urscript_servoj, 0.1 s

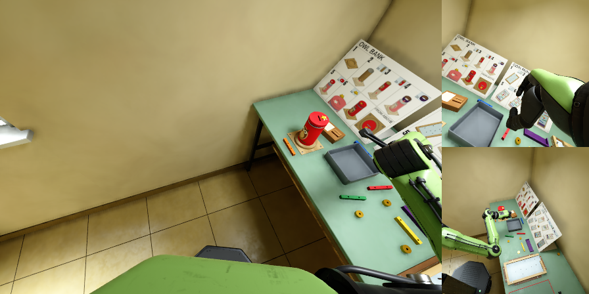R joints -3 56 123 -91 84, 467 -470 255, 33 -25 -91, 42 -83 38, 18, tips 17 23 107, 17 67 108, 6 44 74, -10 40 66. Torso joints 759. Base. Camera 120 5 722, 56 5 -83, 9 -100 0
servoj([-0.0474, 0.9730, 2.1504, -1.5817, 1.4591])
rq_move(207)
set_thumb([0.017, 0.023, 0.107])
set_index([0.017, 0.067, 0.108])
set_middle([0.006, 0.044, 0.074])
set_ring([-0.010, 0.040, 0.066])
set_torso([0.759])
set_base([0.000, 0.000, 0.0000])

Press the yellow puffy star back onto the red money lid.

servoj([0.1995, 0.7372, 1.9941, -1.5929, 1.1133])
rq_move(218)
set_thumb([0.018, 0.027, 0.107])
set_index([0.017, 0.066, 0.108])
set_base([0.000, 0.000, 0.0003])
